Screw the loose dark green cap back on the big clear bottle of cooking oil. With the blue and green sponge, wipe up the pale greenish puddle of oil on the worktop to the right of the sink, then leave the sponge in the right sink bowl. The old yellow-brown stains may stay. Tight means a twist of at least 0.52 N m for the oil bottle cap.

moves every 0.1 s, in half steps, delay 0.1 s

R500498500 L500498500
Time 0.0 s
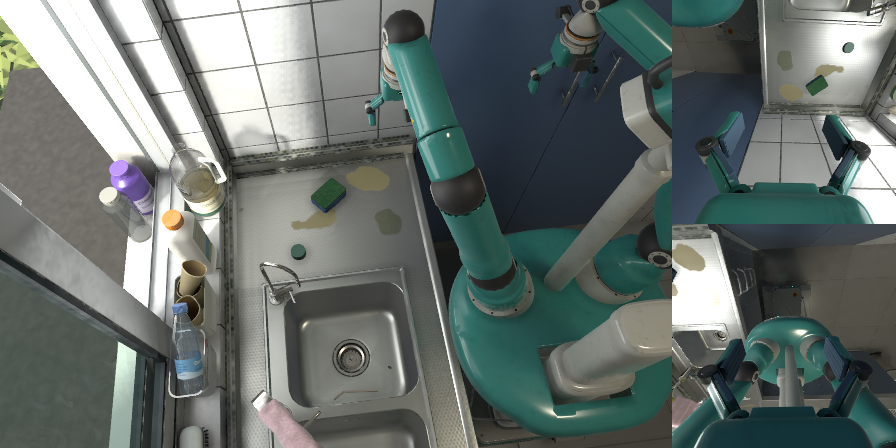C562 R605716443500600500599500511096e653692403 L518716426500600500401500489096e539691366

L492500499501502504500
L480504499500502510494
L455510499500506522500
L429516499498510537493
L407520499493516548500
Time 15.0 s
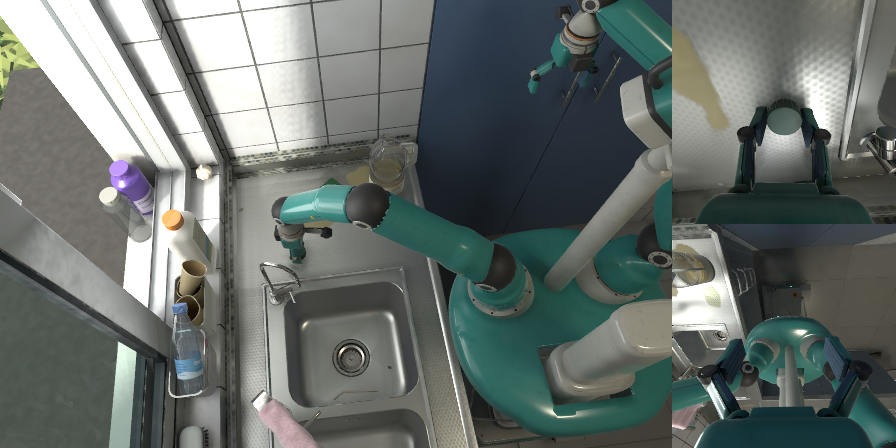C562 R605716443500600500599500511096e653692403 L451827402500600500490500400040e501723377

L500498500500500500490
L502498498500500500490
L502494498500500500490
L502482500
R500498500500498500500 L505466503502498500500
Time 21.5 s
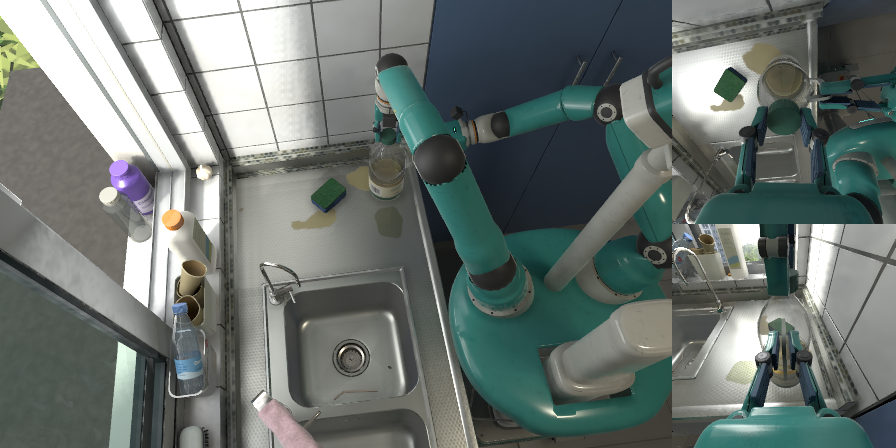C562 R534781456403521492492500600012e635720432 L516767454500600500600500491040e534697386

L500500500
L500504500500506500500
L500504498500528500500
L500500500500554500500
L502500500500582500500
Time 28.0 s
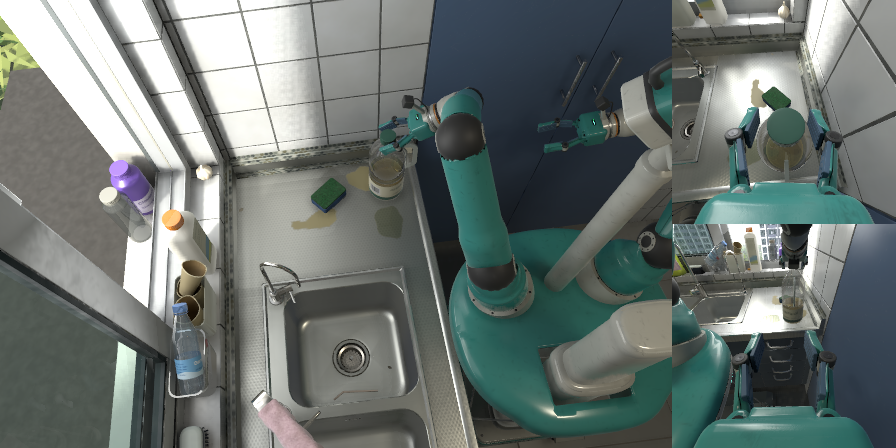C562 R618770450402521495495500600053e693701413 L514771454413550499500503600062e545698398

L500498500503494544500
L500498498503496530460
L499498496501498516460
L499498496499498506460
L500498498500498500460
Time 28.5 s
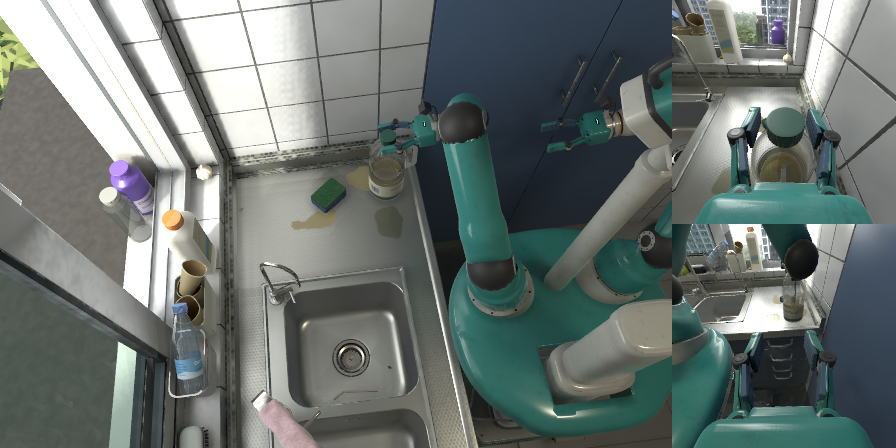C562 R619770450402521494494500600053e694701412 L514771454403522495495500600048e549705412

L500498500500500500460
R500498498 L500498498500500500490
L500498498500500500490
L500498498500500500490
hold
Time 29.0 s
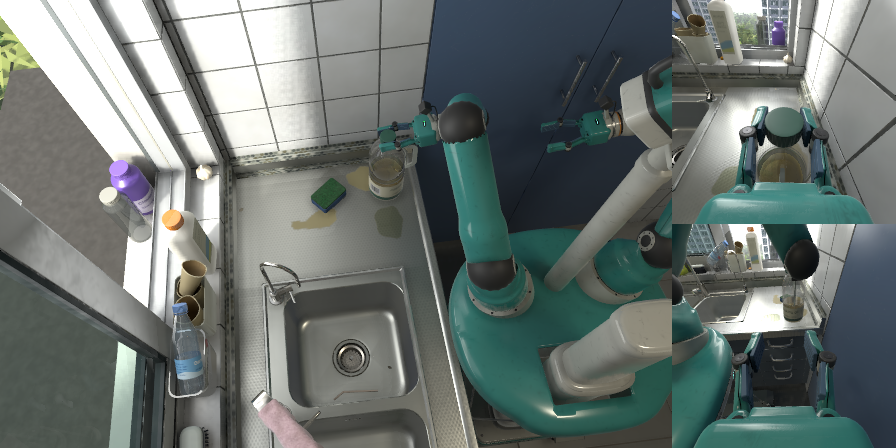C562 R619770450402521494494500600053e694701413 L514771454403522495495500600040e549706412

hold
hold
hold
L495488497
L491474495
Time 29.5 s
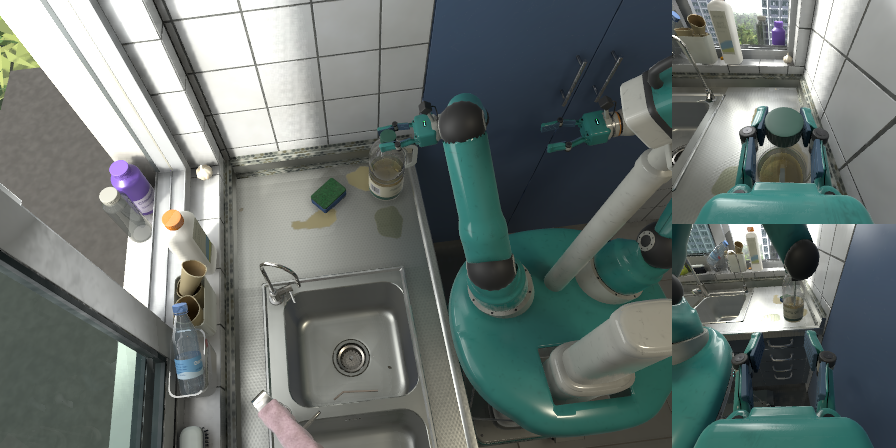C562 R619770450402521494494500600053e694701413 L514771454403522495495500600040e549706412

L483448495
L475432494
L456430489502502500500
L435440486
L416454481500504502500
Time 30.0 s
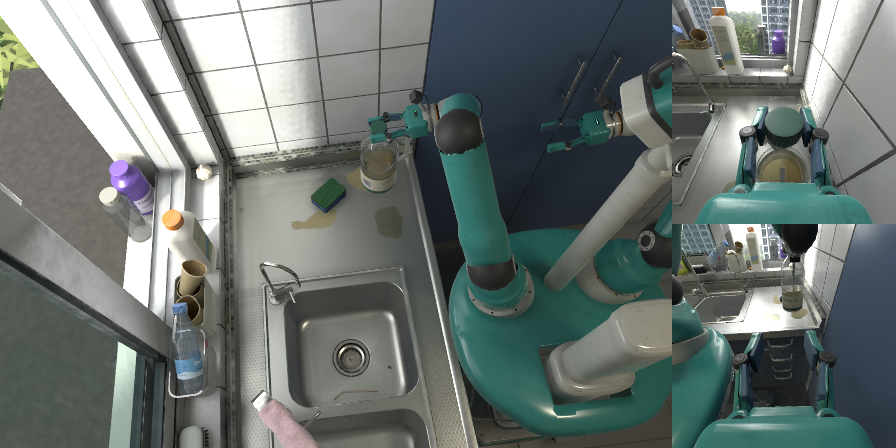C562 R619770450402521494494500600053e694701413 L505758453403523496496500600040e545700403

L403466479500506502500
L397472478500508502500
L397472478
L397472476500506500500
L397472478500508500500
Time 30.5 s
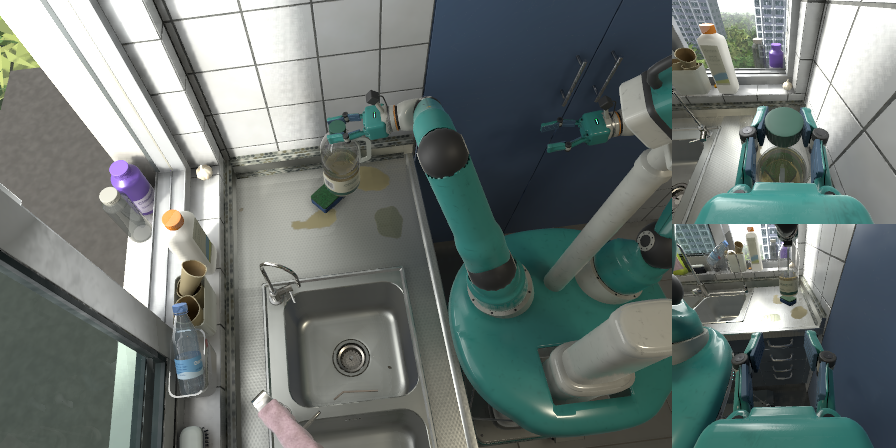C562 R619770450402521494494500600053e694701413 L479751448403522500500500600040e536697389

L397472478502508500500
L397470478502506500500
L397470478500506500500
L397472478500508502500
L395472478502508502500
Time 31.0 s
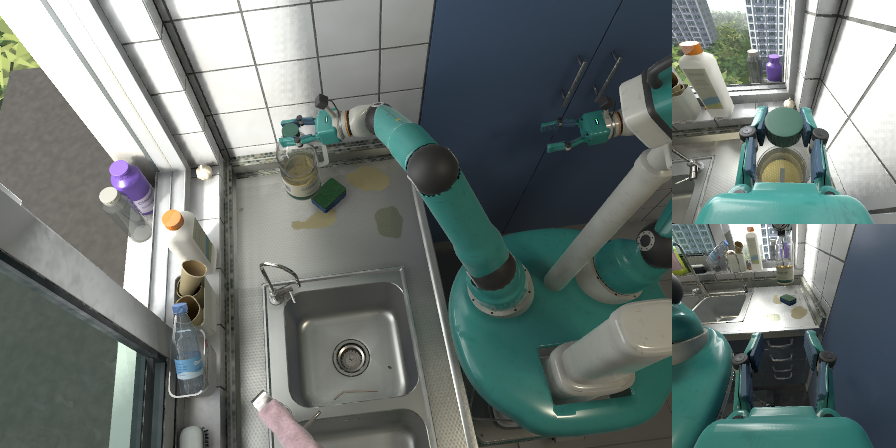C562 R619770450402521494494500600053e694701413 L450745442403523505506501600040e531697380

L395470478502506502500
L397470478500506500500
L398472480500508500500
L400476480
L402480481502504502500
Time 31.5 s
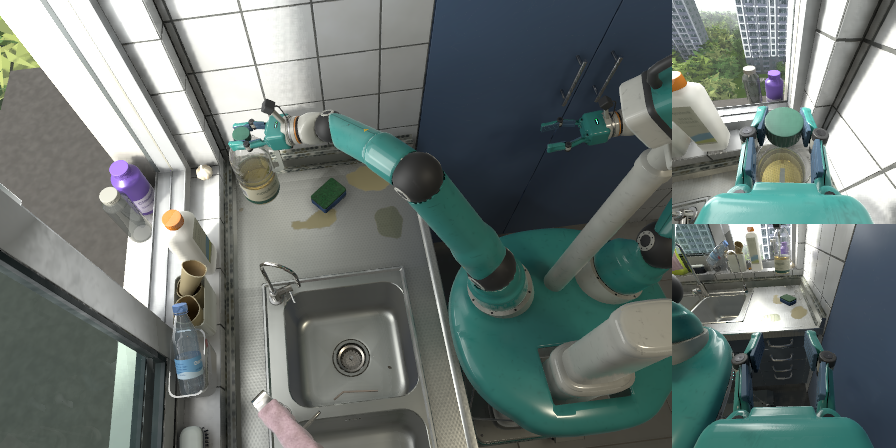C562 R619770450402521494494500600053e694701413 L422739437403523511511500599040e524701379

L406488485
L411494486
L413498486
L417498487
L429502489
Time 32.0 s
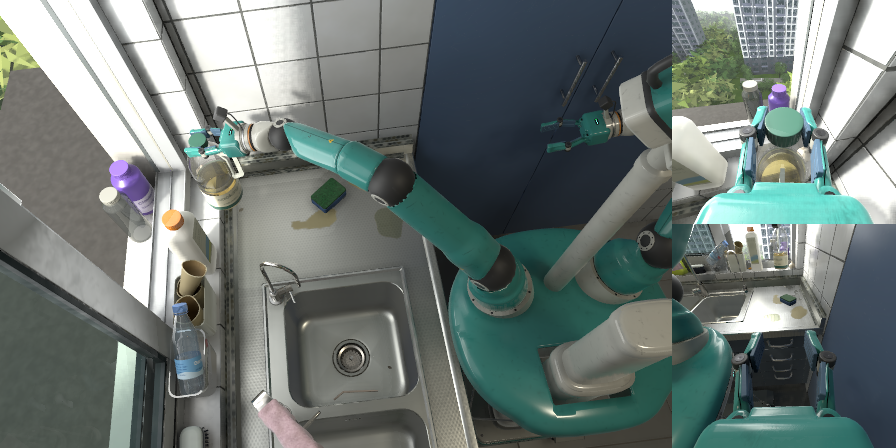C562 R619770450402521494494500600053e694701413 L397739433403523512512500599040e512711383

L446504492
L467508495
L486510498
L498508498
L502502500
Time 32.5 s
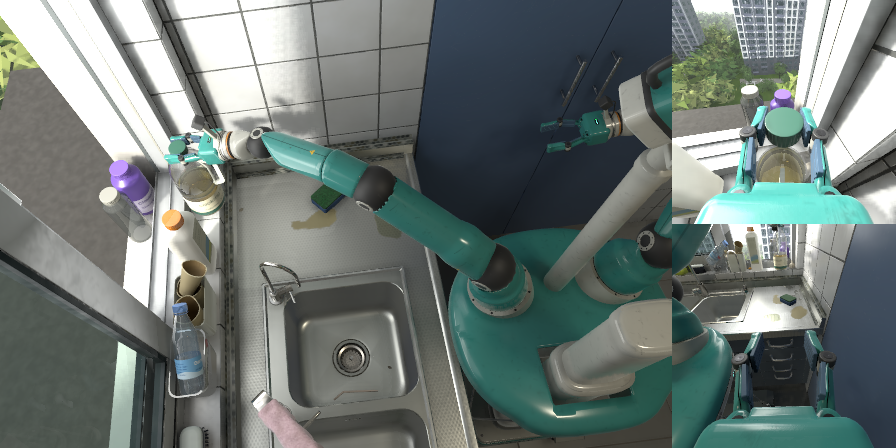C562 R619770450402521494494500600053e694701413 L386743431403522512513500599040e504722387

hold
hold
hold
L502494498
hold
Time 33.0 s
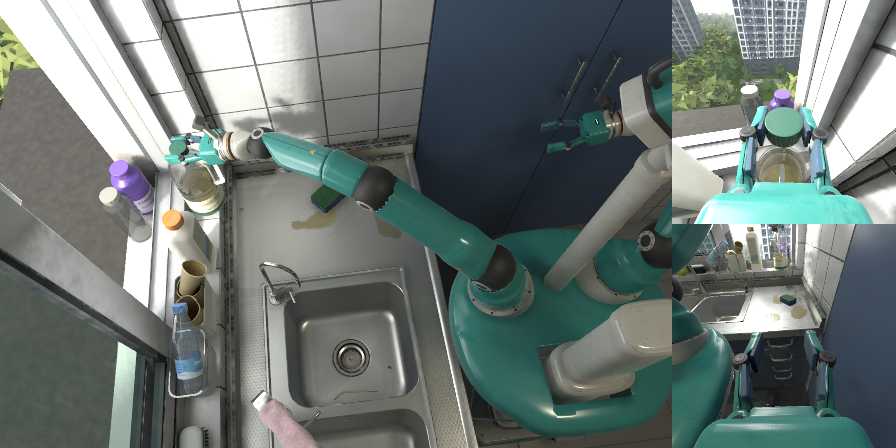C562 R619770450402521494494500600053e694701413 L387743431403522512513500599040e504723387

hold
hold
L502498498500500500522
hold
hold
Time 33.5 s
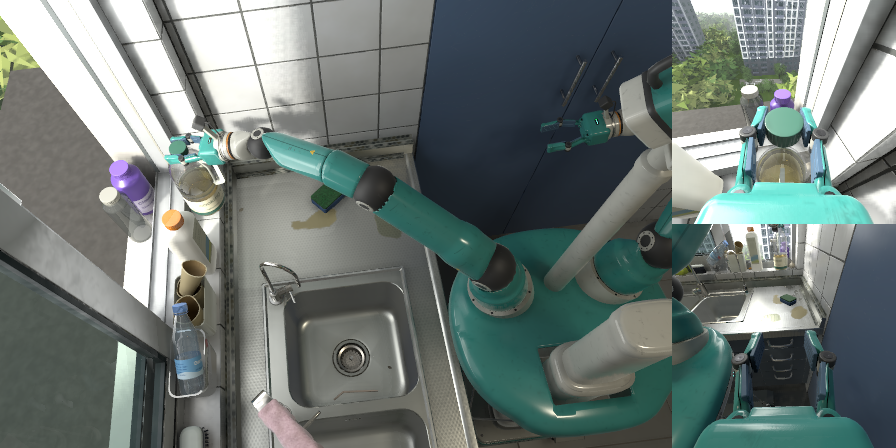C562 R619770450402521494494500600053e694701413 L387743431403522512513500599040e504722387

L500498498
hold
hold
L504498499
L514498498
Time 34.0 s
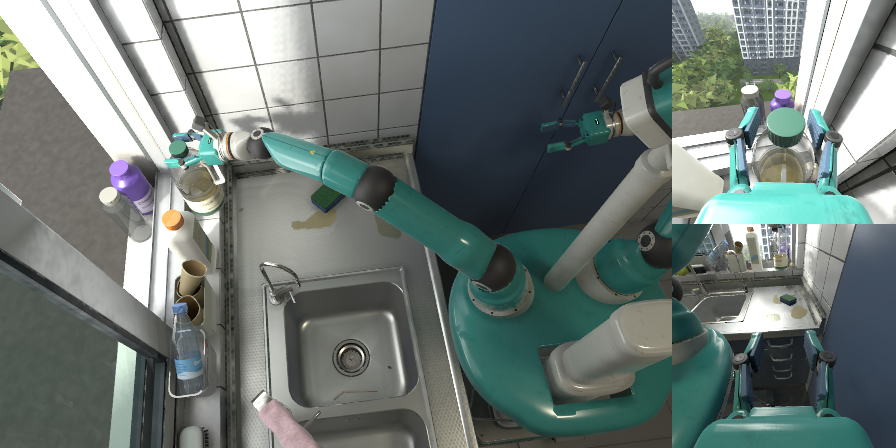C562 R619770450402521494494500600053e694701413 L387743431403522512513500599062e504722387

L532494497
L554488493
L573486490502500498500
L588492490503498493500
L595506497508494489505
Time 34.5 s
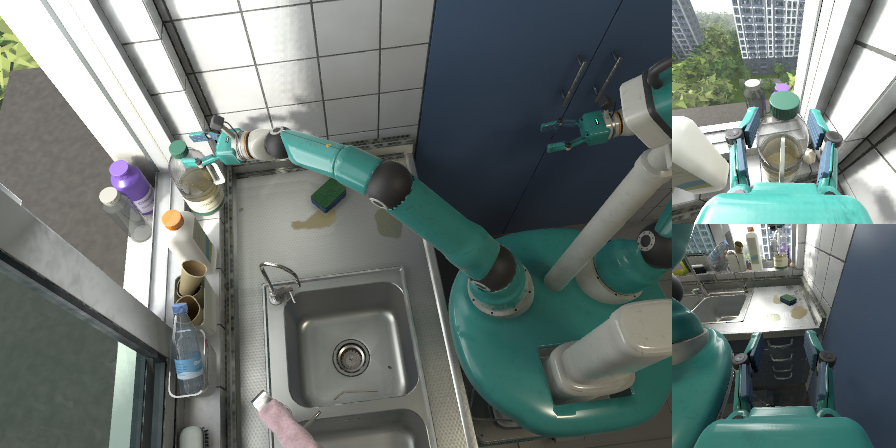C562 R619770450402521494494500600053e694701413 L400741430403523513513499599062e511712382

L596530507515488479500
L598554515521480468511
L599574523524474458500
L601586526525470451506
L602590528524468448500
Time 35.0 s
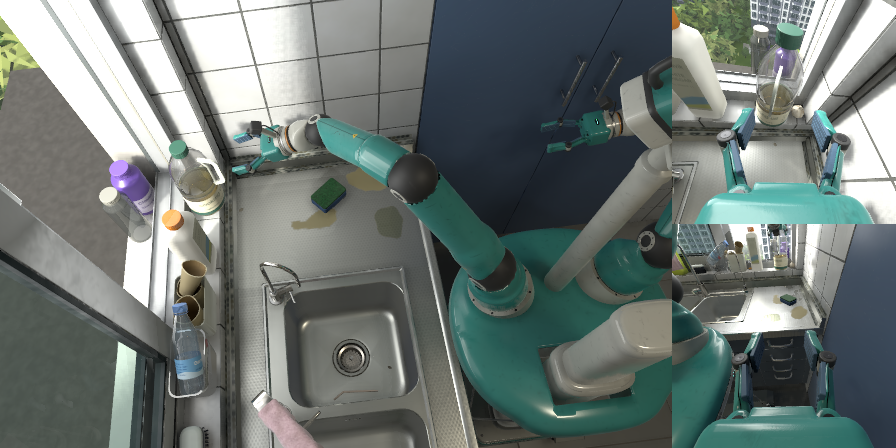C562 R619770450402521494494500600053e694701413 L426753433411545504495481598074e522702379

L604592530521466444505
L604592530517464443500
L604590530513464441500
L606590530511464440500
L602588530509464440500
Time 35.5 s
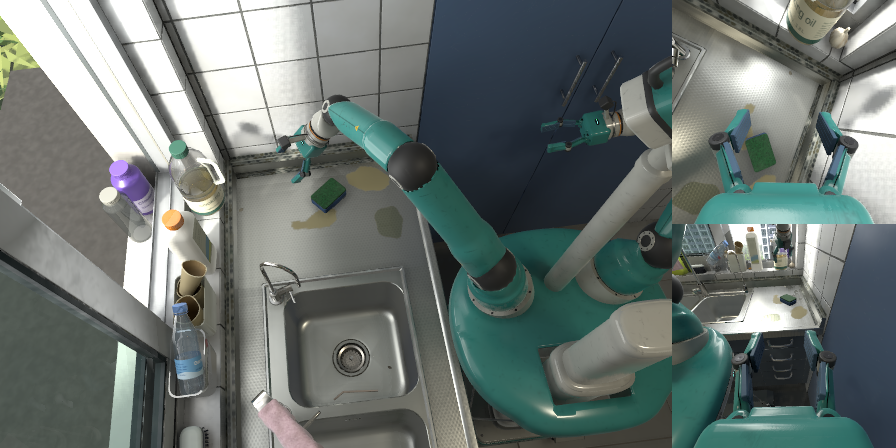C562 R619770450402521494494500600053e694701413 L453777440444582490454479586083e522705388

L592590528507468444500
L575588522505474453503
L551584514503482467500
L528572508503490481500
L512550502
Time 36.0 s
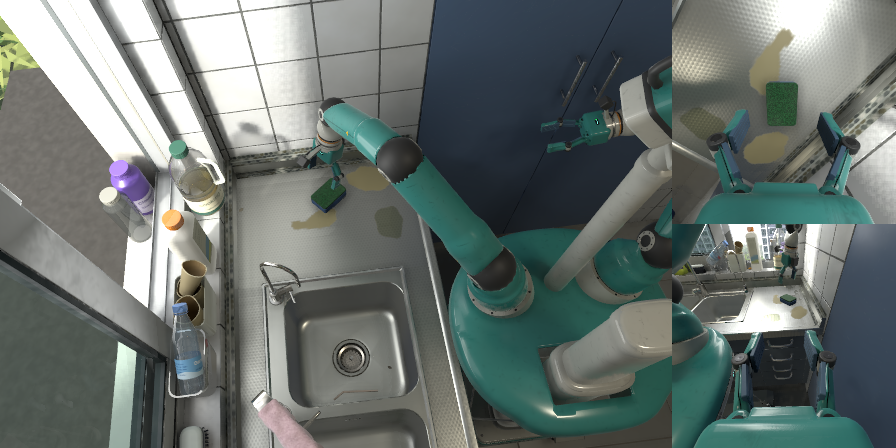C562 R619770450402521494494500600053e694701413 L472800446483597485430498572086e517714398

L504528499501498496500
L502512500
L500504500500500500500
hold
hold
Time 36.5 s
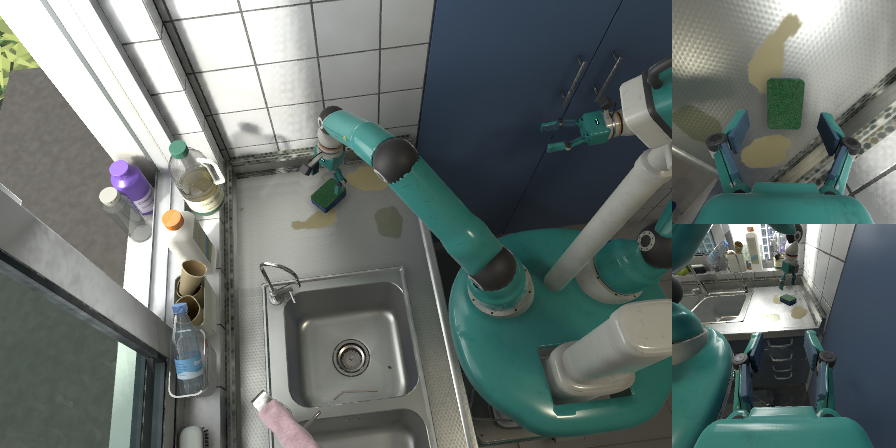C562 R619770450402521494494500600053e694701413 L473807446485598485429500571086e515717400

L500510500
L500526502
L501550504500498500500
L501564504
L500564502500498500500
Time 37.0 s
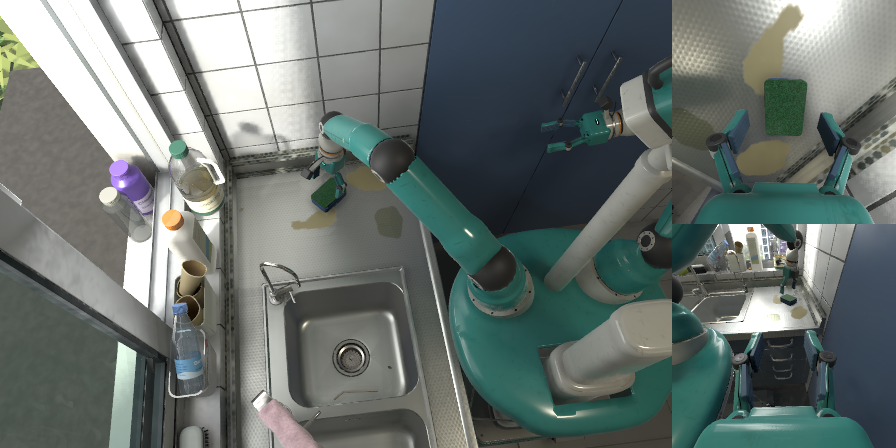C562 R619770450402521494494500600053e694701413 L473814447485598485429500570086e514720402

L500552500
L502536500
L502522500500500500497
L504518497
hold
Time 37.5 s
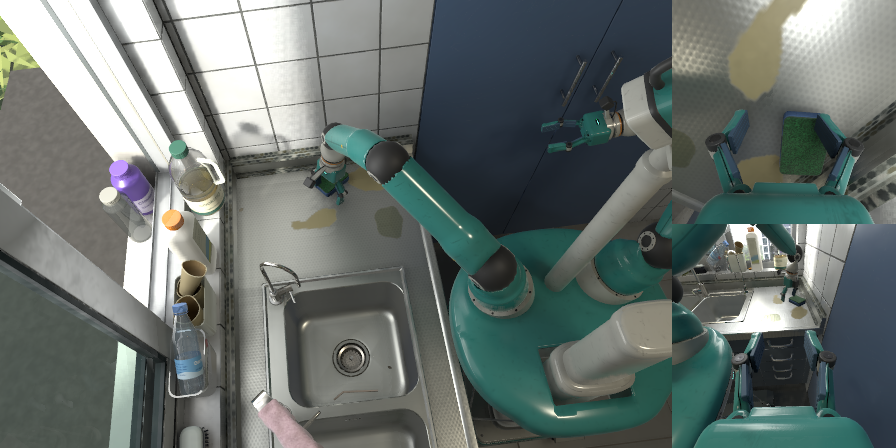C562 R619770450402521494494500600053e694701413 L472824448484598487428498569086e512726405

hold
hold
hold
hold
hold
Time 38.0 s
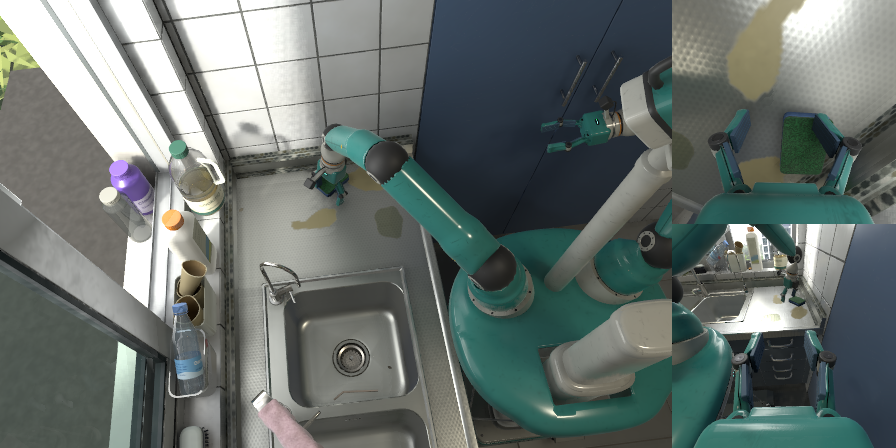C562 R619770450402521494494500600053e694701413 L473825447484598486428498569083e512726405

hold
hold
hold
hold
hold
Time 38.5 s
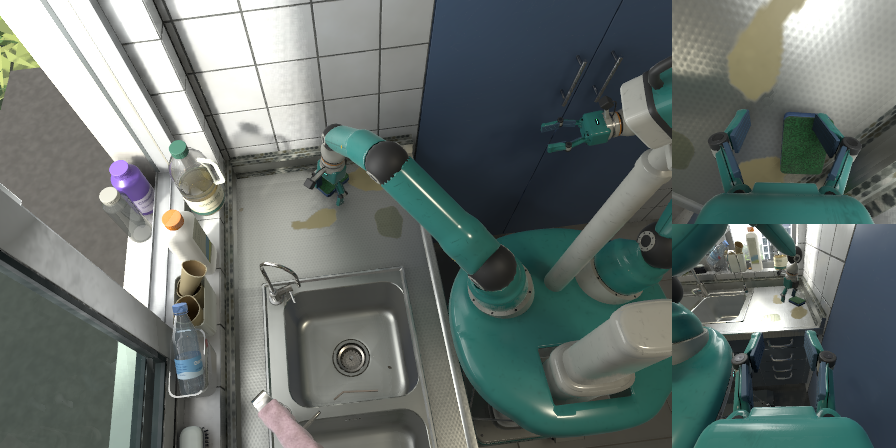C562 R619770450402521494494500600053e694701413 L473825447485598486428499569083e512726405

hold
L500488500
L501472506
L502456524500502498500
L506454539500504498500
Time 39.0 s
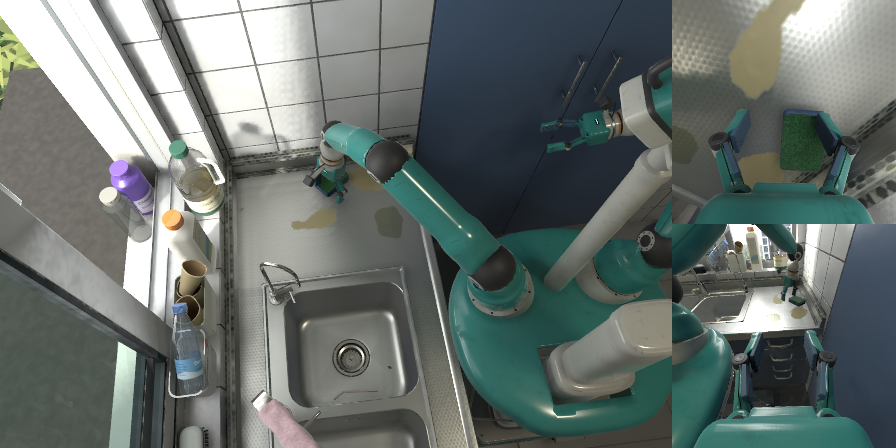C562 R619770450402521494494500600053e694701413 L473822448485598485428500570083e512726405

L508478549498504498500
L508508547498504498500
L503532532
L502540512500502500500
L500532502
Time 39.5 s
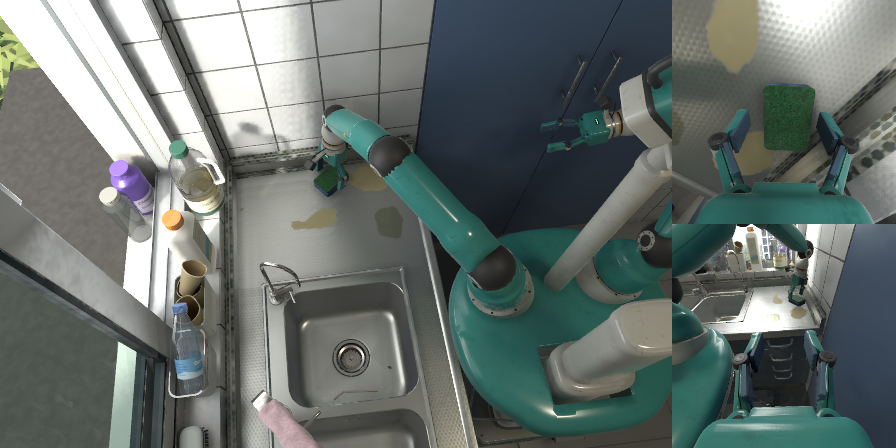C562 R619770450402521494494500600053e694701412 L474822459486598484430502572083e514731412

L500520500
L500510500
hold
hold
hold
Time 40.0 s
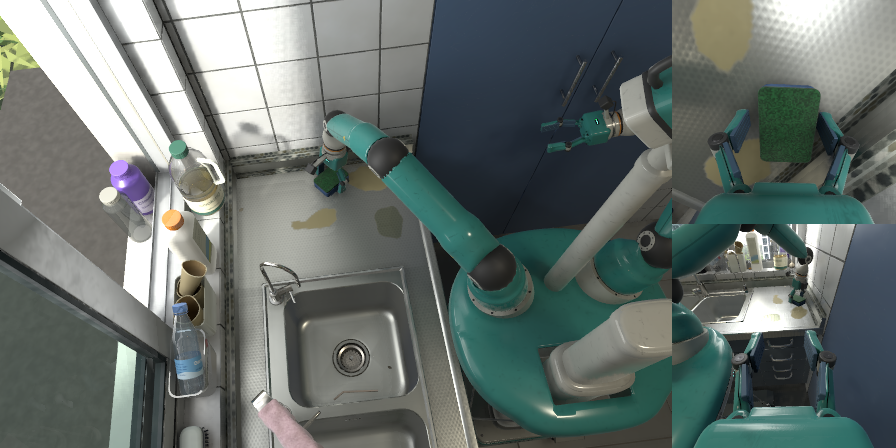C562 R619770450402521494494500600053e694701413 L474827459486598485431501572083e513734413

L500498498500500500460
L500498500500500500460
L500498500500500500460
L500496500500500500460
L500496498500500500460
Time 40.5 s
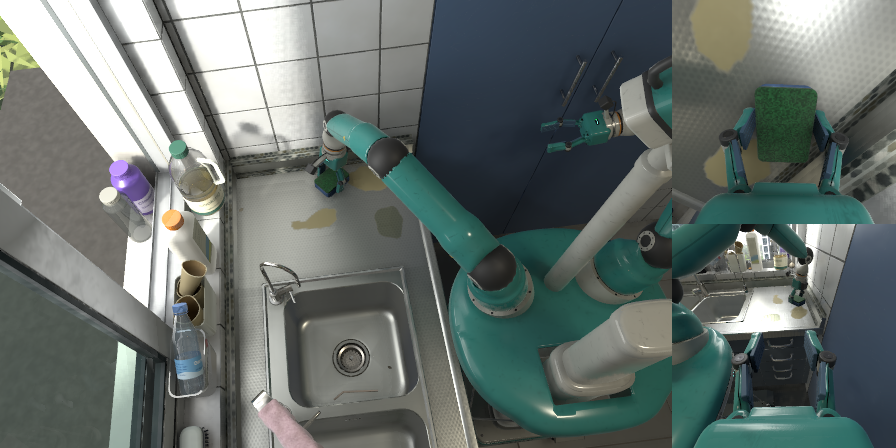C562 R619770450402521494494500600053e694701413 L474827459486598485431501572065e513734413

hold
hold
hold
L503496495
L510486488
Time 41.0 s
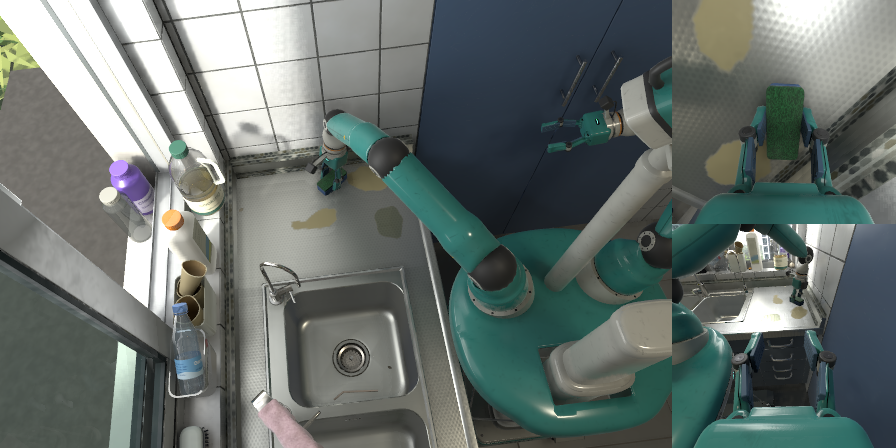C562 R619770450402521494494500600053e694701413 L474826459486598485431501572038e513734413

L525472478500492500500
L545460462500480500500
L561464450500466500500
L571480438500454500493
L578492433500444500504
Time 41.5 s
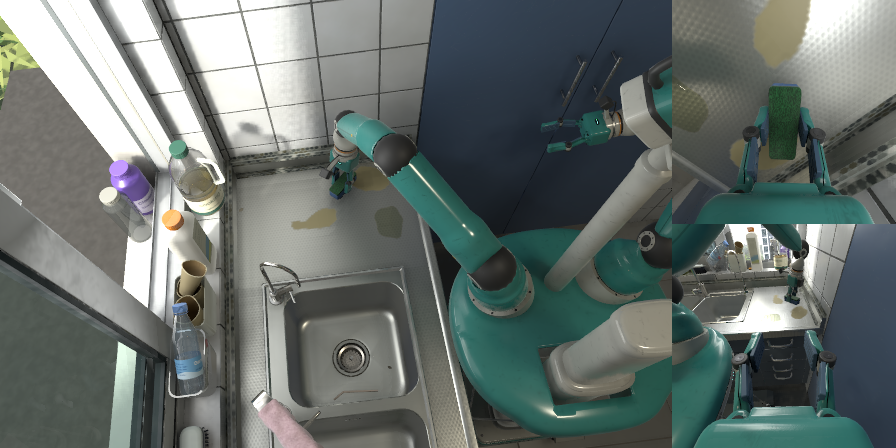C562 R619770450402521494494500600053e694701413 L485819450489598483419501558034e516723407

L582496432500440500500
L584496432500440500500
L582496432500440500500
L575500435500446500500
L566508445500456498500
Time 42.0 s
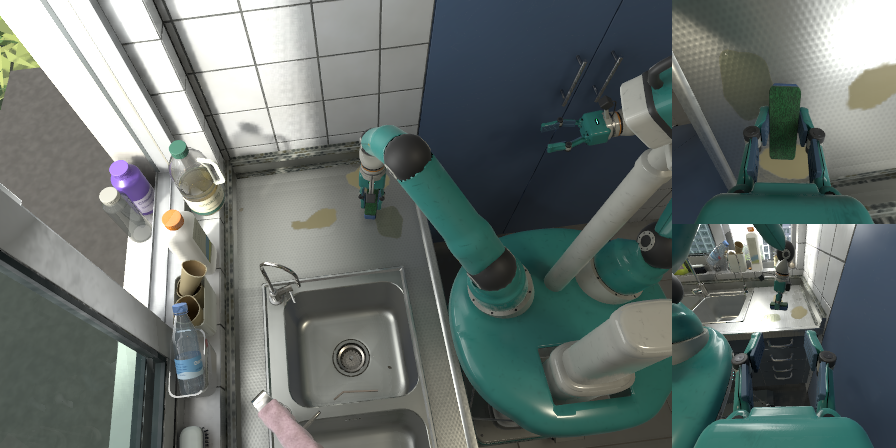C562 R619770450402521494494500600053e694701413 L506819432498598480400499509033e521711397

L550518460500470498500
L534528472500484498500
L521528480
L514520488
L507510493
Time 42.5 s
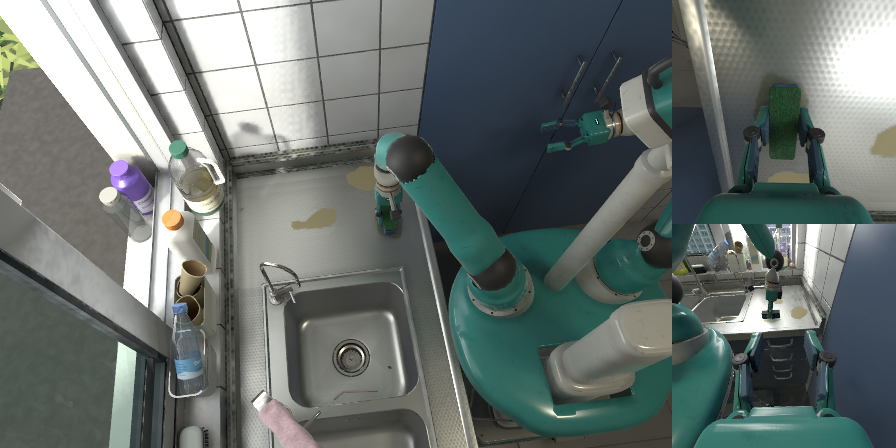C562 R619770450402521494494500600053e694701413 L517825424502598480401500490033e522708394

hold
hold
L500500500
L502500498
L504500497
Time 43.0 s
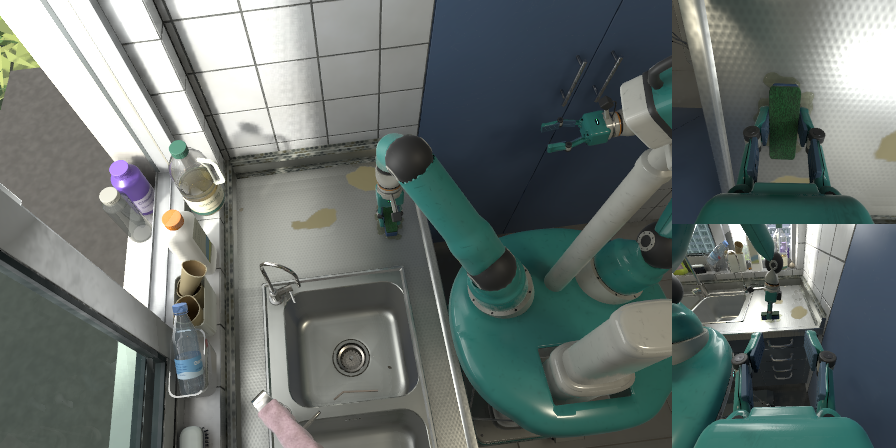C562 R619770450402521494494500600053e694701413 L517826423502598480401500490033e521709395

L501500494
L496500490
L487500494
L482500501
L484500513
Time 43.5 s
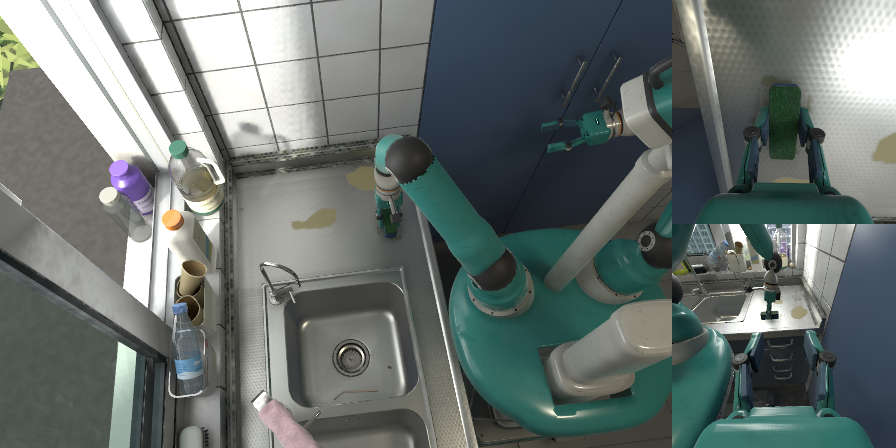C562 R619770450402521494494500600053e694701413 L516826422503598480401501490033e521709394

L492500524
L508500527
L524500522
R500498500 L533500507
L537500492
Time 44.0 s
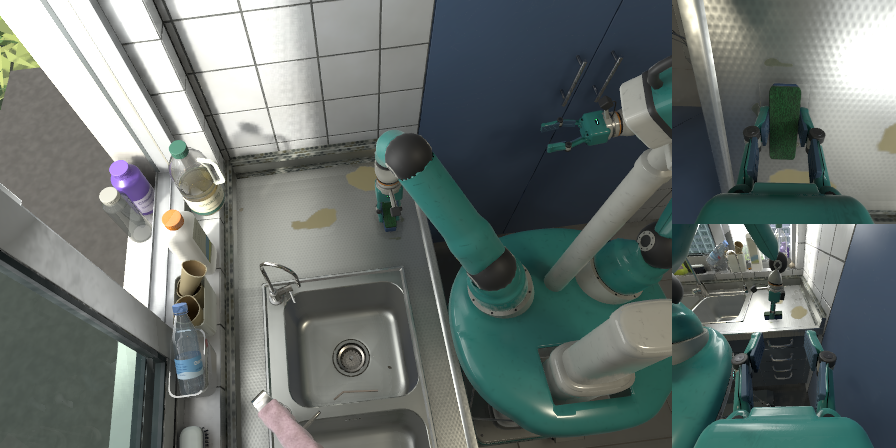C562 R619770450402521494494500600053e694701413 L518826427502598480400500490033e521710397

L529500477
L519500465
L501500457
L485500458
L471502468
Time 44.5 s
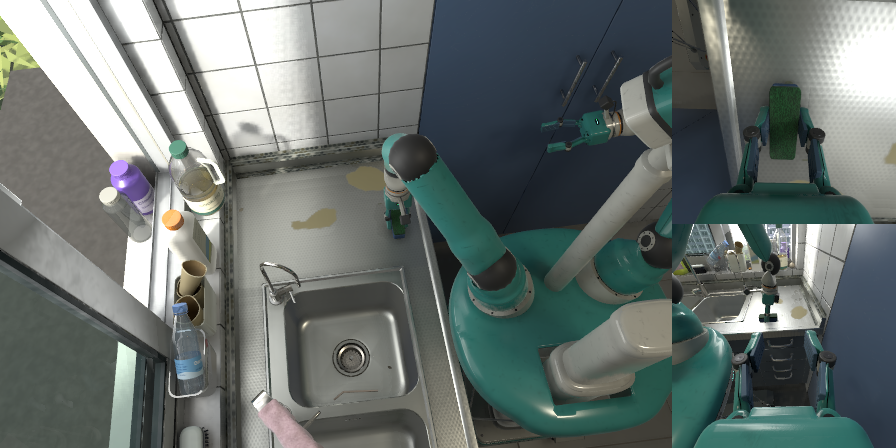C562 R619770450402521494494500600053e694701413 L522826420502598480401500490033e523708395

L458502480
L452500493
L451500508
L459500525
L470500537
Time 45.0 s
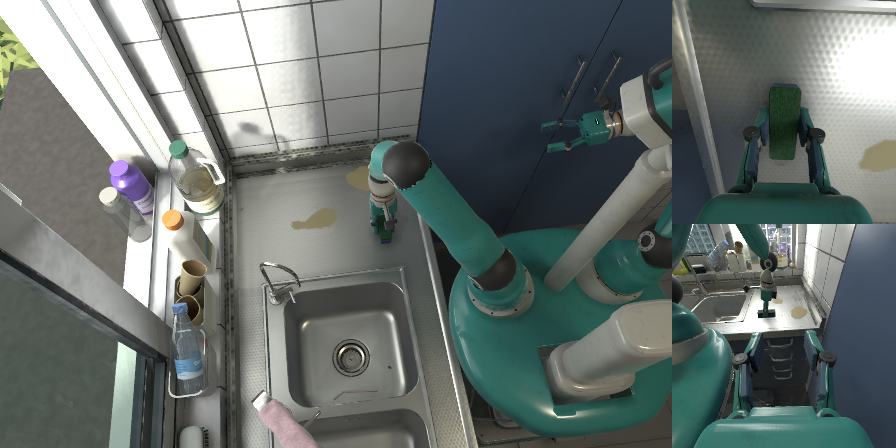C562 R619770450402521494494500600053e694701413 L511826419503598480401501490034e519709392

L485500547
L500500549
L517500544
L530500538
L543500528
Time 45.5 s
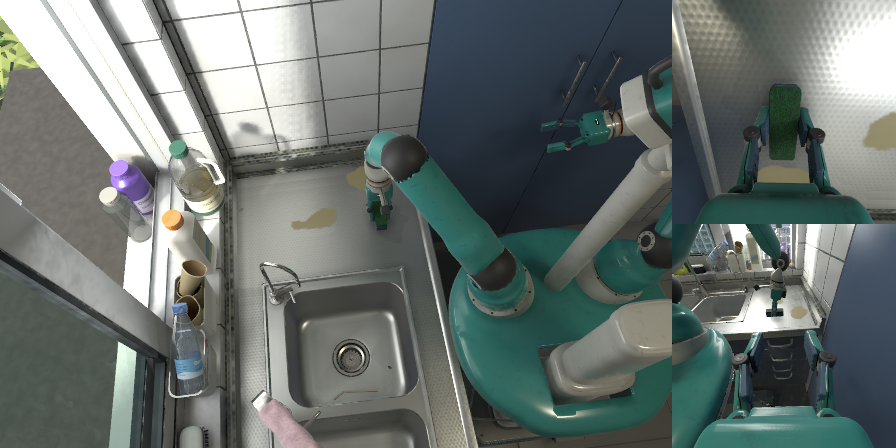C562 R619770450402521494494500600053e694701413 L511826429502598479400500490033e519712397

L549500512
L550500498
L548500484
L542500471
L532500460
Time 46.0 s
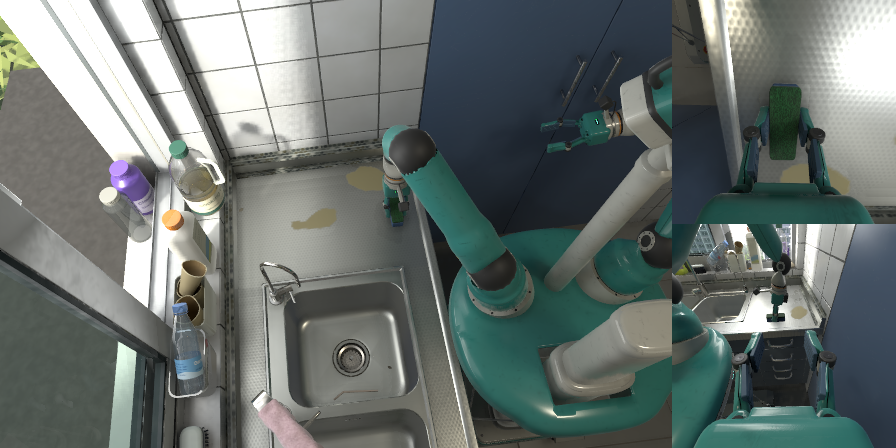C562 R619770450402521494494500600053e694701413 L523826430502598480400500490033e523711400

L519500452
L504500449
L488500451
L475500455
L462500466
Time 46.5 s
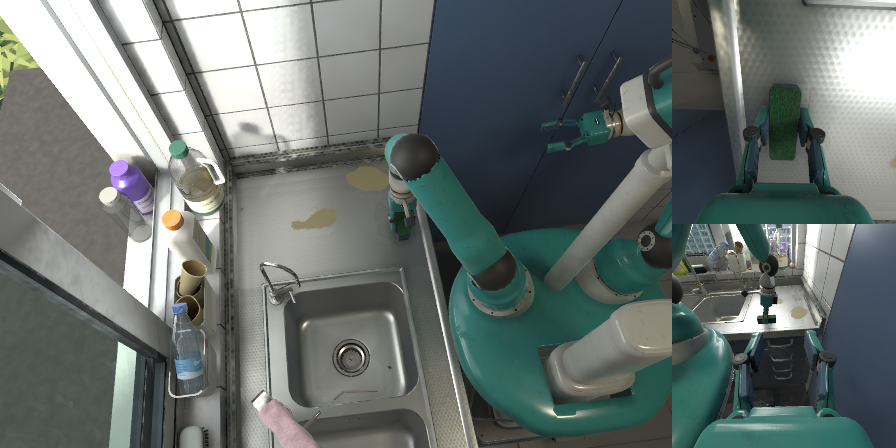C562 R619770450402521494494500600053e694701413 L525826419502598480401500490034e524707394

L458500476
L469500487
hold
hold
hold
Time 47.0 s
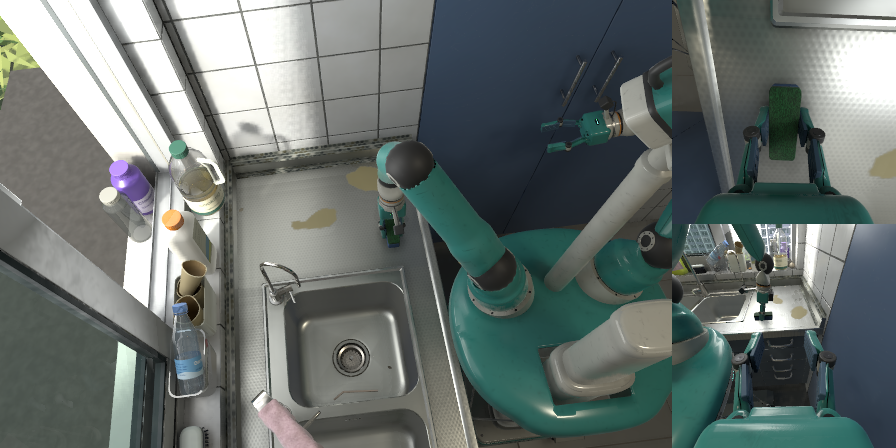C562 R619770450402521494494500600053e694701413 L518826414503598480401501490033e521707390

L500488498
L497476494
L494458487500496500500
L490448473500490500500
L483452456500476500500
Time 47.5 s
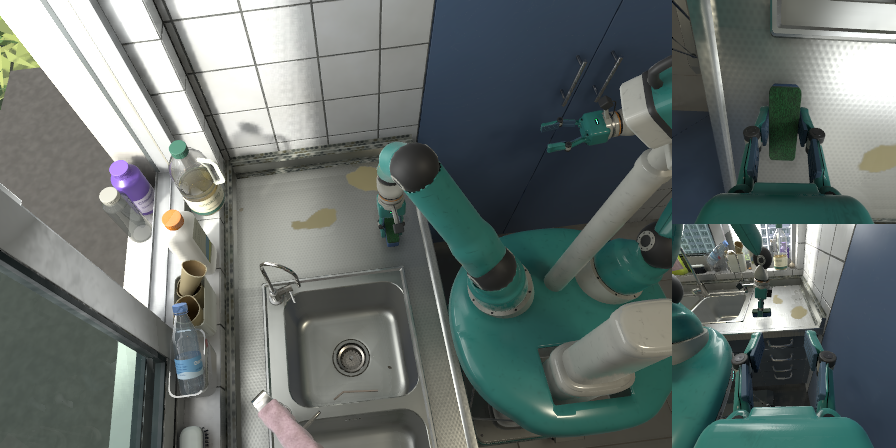C562 R619770450402521494494500600053e694701413 L517820412503598480401500488033e523704386

L478466441500462500500
L472482429500450500500
L469494422498442500500
L467498418498438500500
L466498416498438500500
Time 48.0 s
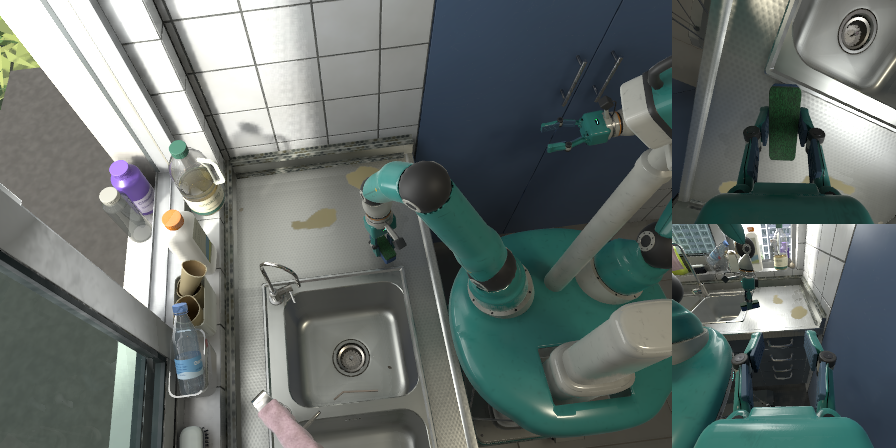C562 R619770450402521494494500600053e694701413 L511814395511598483414501448033e526698372

L466498416498440500500
L467498418498440500500
L467496418498438500500
L467496418498438500500
L466498416498438500500
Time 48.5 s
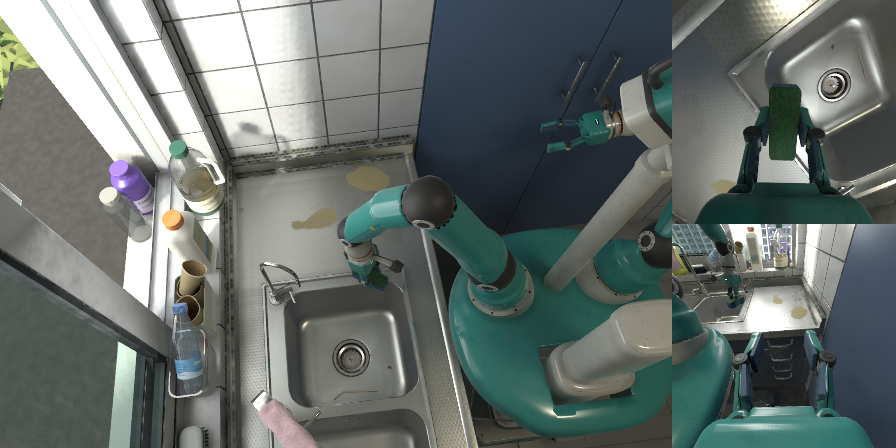C562 R619770450402521494494500600053e694701413 L502814373519598492456501410033e527697363

L467498418498438500500
L467498422500442500500
L471498432500448500500
L480500449498464500500
L489500469498478500500
